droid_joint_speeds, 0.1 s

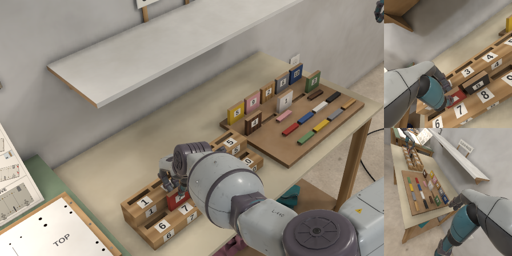R joints 10 62 39 117 88 -87 -20, 508 -531 1080, 0 0 -100, 83 55 0, 119, tips 21 -14 152, 30 130 154, 6 130 155. L joints 89 73 -83 95 67 -40 22, 739 493 870, 1 1 -100, -99 15 0, 10, tips 22 -43 153, 30 -73 154, 6 -73 155. Torso joints 474. Base. Camera 98 1066 1824, 53 -55 -64, -75 -66 -7

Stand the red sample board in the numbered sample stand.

[0.00, 0.00, 0.00, 0.00, 0.00, 0.00, 0.00, 0.00, 0.000, 0.000, 0.000, 0.000, 0.000, 0.000, 0.000, 0.000, 0.000, -0.02, -0.01, 0.00, -0.02, -0.01, 0.03, 0.01, 1.00, 0.000, 0.000, 0.000, 0.000, 0.000, 0.000, 0.000, 0.000, 0.000, 0.000, 0.000, 0.000, 0.00]
